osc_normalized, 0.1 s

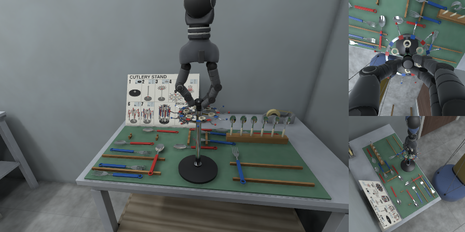R 603 -305 296, 0 0 -100, 17 -99 0, 19, tips 0 -22 177, 15 22 178, -15 18 178. Base. Camera 76 -320 504, 88 16 -44, 15 -99 -5

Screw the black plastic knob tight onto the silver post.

[0.001, 0.003, -0.005, 0.003, 0.002, -0.296, 0.96, 0.000, 0.000, 0.000, 0.000, 0.000, 0.000, 0.000, 0.000, 0.000, 0.000, 0.000, 0.000]
